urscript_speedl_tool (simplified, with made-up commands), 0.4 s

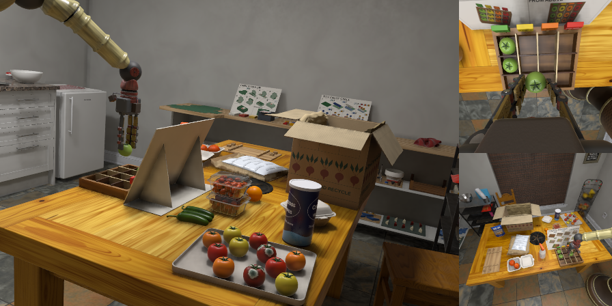R -365 363 1572, -1 100 -1, -42 -1 -91, 48. Base. Camera 1302, 2 22 97, 99 -11 0

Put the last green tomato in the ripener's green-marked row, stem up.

speedl(in_tool([-0.073, -0.177, 0.062, 0.00, 0.00, 0.00]), a=5)
rq_move(172)
set_base([0.000, 0.000, 0.000])
